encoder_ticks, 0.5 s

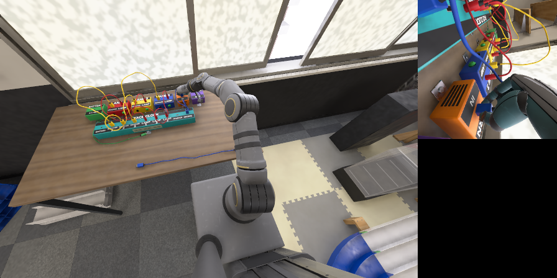R joints 9 58 25 60 39 34 -119, 691 156 59, 54 7 -84, 14 97 17, 0, tips 7 32 102, 13 52 105, 6 37 53. Torso joints 466. Base. Camera 5 144 624, 52 -11 -85, -21 -98 0
2155,2708,2337,2733,2491,2430,690,0,7,32,102,13,52,105,6,37,53,466,0,0,2048

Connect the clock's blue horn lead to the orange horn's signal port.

2170,2665,2338,2774,2490,2436,699,4,6,29,103,13,56,106,6,37,52,466,0,0,2048
